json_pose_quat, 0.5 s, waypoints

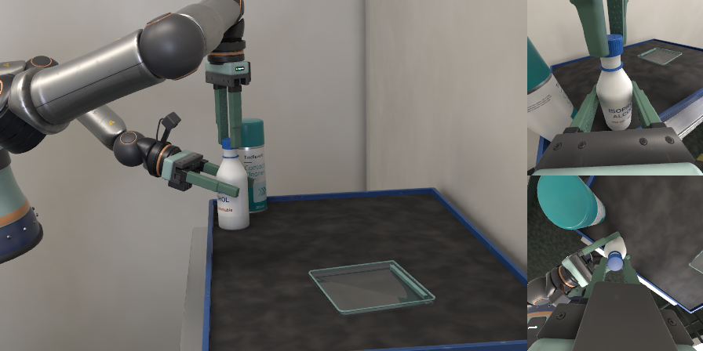R 395 -347 163, 0 1 -100, -21 -98 -1, 29. L 401 -360 77, 31 -92 -25, -95 -32 0, 53. Camera -534 -1272 429, 72 65 -25, 67 -75 -4
{"right": {"position": [0.395, -0.347, 0.163], "rotation": [0.006, -0.994, 0.107, 0.000], "gripper": 0.029}, "left": {"position": [0.401, -0.360, 0.077], "rotation": [0.355, 0.644, -0.461, 0.497], "gripper": 0.053}}

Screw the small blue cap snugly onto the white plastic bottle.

{"right": {"position": [0.395, -0.347, 0.159], "rotation": [0.005, -0.997, -0.081, -0.003], "gripper": 0.024}, "left": {"gripper": 0.048}}
